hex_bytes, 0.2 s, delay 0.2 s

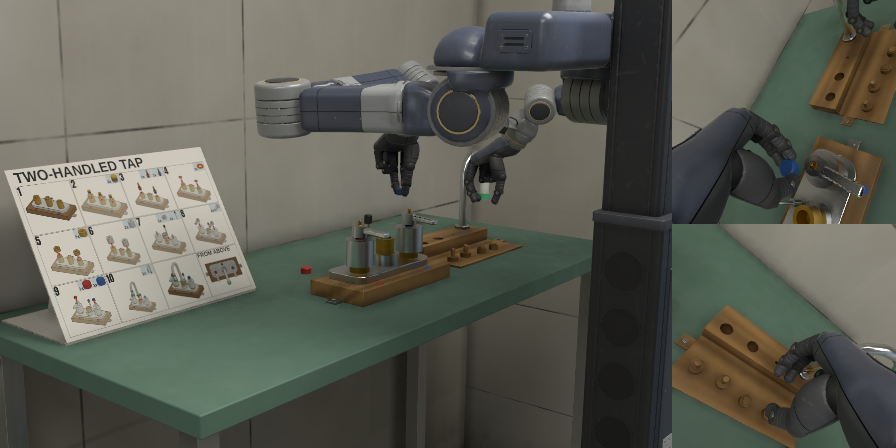R 328 355 1988, 0 100 0, -76 0 65, 32, tips 15 24 124, 24 70 125, 7 70 125, -10 41 66, -22 39 60. L 133 301 1791, 0 100 -1, 22 -1 -98, 13, tips 14 -31 124, 23 -58 125, 6 -59 125, -10 -43 56, -22 -42 51. Base. Camera 487, 0 20 98, 100 0 0

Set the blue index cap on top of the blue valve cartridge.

8047FD7FB800800800ABA80080080080080080080080080080080080080080080080B7FB823800800800FEB800800800800800800800800800800800800800800800800800800
